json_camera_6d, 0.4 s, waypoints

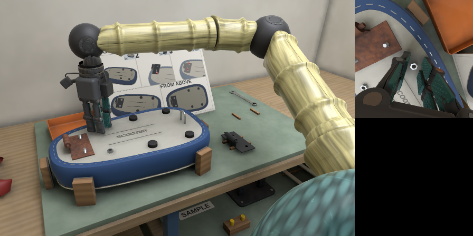R -222 16 794, -1 88 47, 28 -45 85, 26. Camera 521, 0 -88 -47
{"arm": {"position": [-0.222, 0.016, 0.794], "rotation": [-0.960, -0.138, 0.244, 0.280, -0.452, 0.847], "gripper": 0.026}}

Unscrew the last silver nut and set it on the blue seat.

{"arm": {"position": [-0.222, 0.005, 0.787], "rotation": [-0.960, -0.138, 0.243, 0.280, -0.453, 0.847], "gripper": 0.026}}
